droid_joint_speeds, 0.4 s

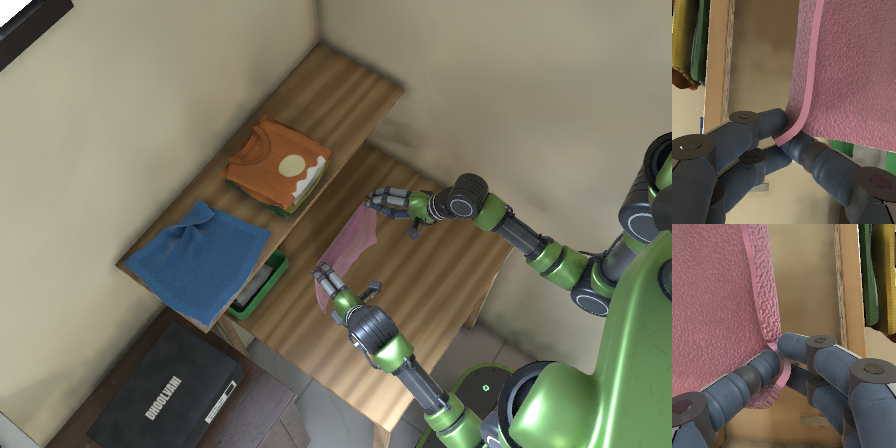R joints -4 -7 120 13 -77 -12, 592 -126 1081, 92 33 -21, 22 0 97, 0, tips 0 -10 146, 12 5 147, -12 5 149. L joints -11 -7 120 8 -75 -5, 589 87 1081, 92 -32 -21, -22 0 -98, 0, tips 0 6 145, 12 -6 147, -12 -1 145. Torso joints 735. Base. Camera 183 499 2493, 28 -34 -90, -81 -58 -4

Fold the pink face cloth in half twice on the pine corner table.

[0.00, 0.00, 0.00, 0.00, 0.00, 0.00, 1.00, 0.000, 0.000, 0.000, 0.000, 0.000, 0.000, 0.000, 0.000, 0.000, 0.00, 0.00, 0.00, 0.00, 0.00, 0.00, 1.00, 0.000, 0.000, 0.000, 0.000, 0.000, 0.000, 0.000, 0.000, 0.000, 0.000, 0.000, 0.000, 0.000]
